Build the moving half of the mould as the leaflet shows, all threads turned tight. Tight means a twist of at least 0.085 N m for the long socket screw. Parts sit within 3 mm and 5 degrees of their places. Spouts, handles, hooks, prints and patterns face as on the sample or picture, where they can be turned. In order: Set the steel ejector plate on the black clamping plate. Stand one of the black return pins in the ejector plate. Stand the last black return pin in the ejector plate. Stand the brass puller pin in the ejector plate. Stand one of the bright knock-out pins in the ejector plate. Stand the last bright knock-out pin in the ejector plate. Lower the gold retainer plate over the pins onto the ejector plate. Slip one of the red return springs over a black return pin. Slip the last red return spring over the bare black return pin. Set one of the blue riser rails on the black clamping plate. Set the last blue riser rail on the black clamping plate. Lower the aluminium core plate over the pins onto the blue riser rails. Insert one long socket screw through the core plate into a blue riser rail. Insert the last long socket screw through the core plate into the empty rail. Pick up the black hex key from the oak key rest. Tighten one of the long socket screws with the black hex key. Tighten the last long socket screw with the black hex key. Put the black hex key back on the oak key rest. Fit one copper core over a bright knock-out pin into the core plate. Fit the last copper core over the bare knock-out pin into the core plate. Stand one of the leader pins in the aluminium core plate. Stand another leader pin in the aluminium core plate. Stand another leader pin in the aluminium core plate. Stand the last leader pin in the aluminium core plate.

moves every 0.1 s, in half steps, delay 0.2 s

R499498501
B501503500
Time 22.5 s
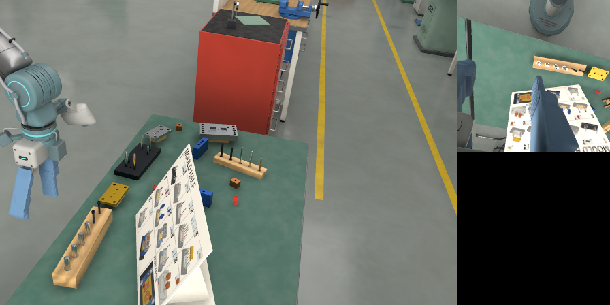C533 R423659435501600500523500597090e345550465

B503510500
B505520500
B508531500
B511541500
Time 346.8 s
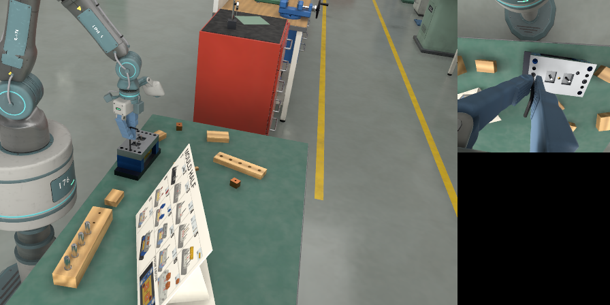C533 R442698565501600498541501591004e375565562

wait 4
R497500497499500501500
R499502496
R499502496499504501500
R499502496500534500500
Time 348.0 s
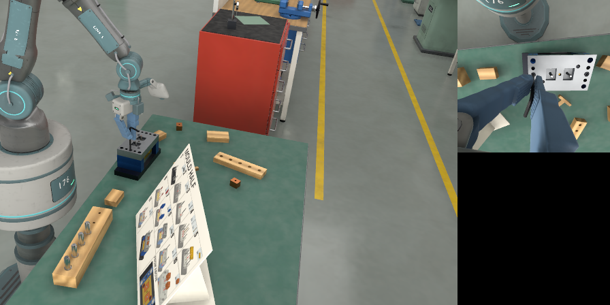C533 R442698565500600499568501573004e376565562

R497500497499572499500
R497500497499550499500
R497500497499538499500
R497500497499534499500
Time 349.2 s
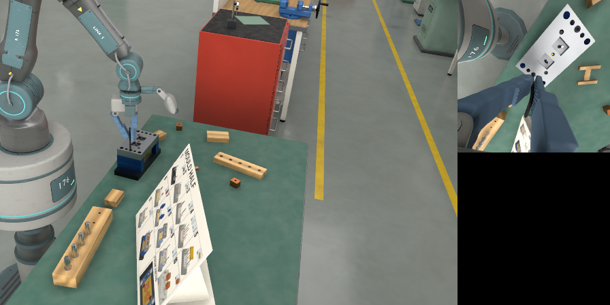C533 R442698564500600500599500515004e377565562

hold
hold
R497498500499496499500
R497494500499490499500
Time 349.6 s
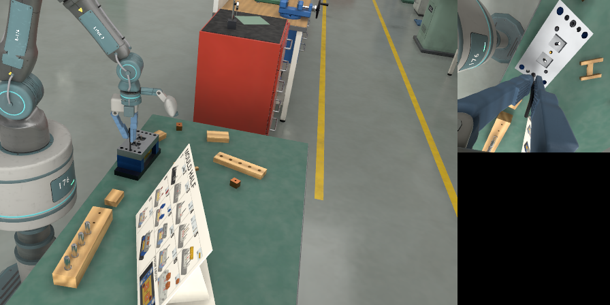C533 R442699564500600500600500506004e377566562

R497480500
R499466501500492500500
R500462506501486499500
R504470510503476500500
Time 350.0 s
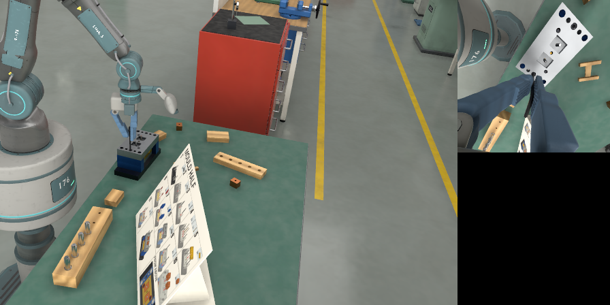C533 R442695564501600499599500512004e374565562

R512482520504458501500
R516492530504442501500
R517498537507428501500
R520496539509422503500
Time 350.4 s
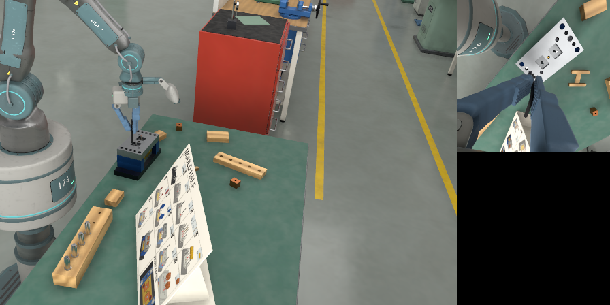C533 R444691568500600501592500538004e373565563

R520496539509420503500
R520496539507418504500
R519496538507418504500
R520496539506418506500
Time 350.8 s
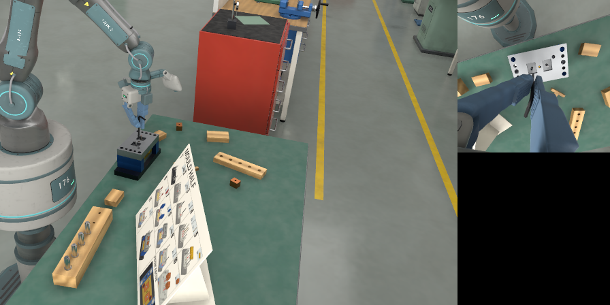C533 R448691576496600504558499581004e379566564

R520496537506420506500
R519498538504418507500
R517496537503418506500
R520496537501418507500
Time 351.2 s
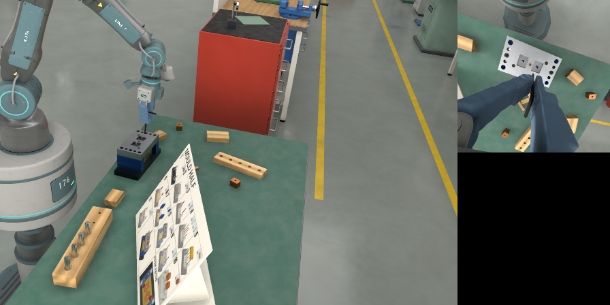C533 R453691584489599503504497600004e387568568

R520496534501420507500
R519498532499424507500
R514498528499436504500
R512500522499450504500
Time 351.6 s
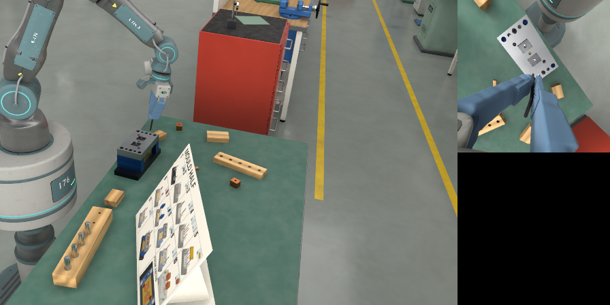C533 R457691591485599496450496587004e393571573

R507508513500468503500
R501516504501484501500
R500512500500494500500
R499504499
